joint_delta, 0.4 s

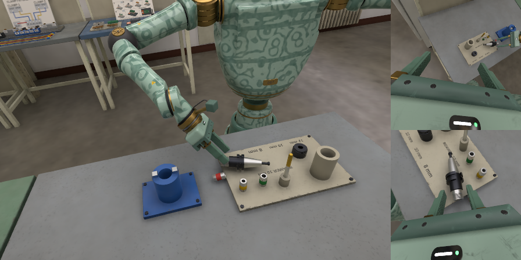R joints 75 69 -90 102 -80 42 -77, 499 -257 909, 31 62 -72, 95 -24 21, 47. L joints 80 59 -30 129 128 -115 -110, 437 225 1223, 56 -38 -73, -55 -84 2, 110. Torso joints 328. Base. Camera 943 -342 1363, -78 2 -62, 9 99 -9

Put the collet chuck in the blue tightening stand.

R485458491474486469523500 L501500500500501500500500 B500500500
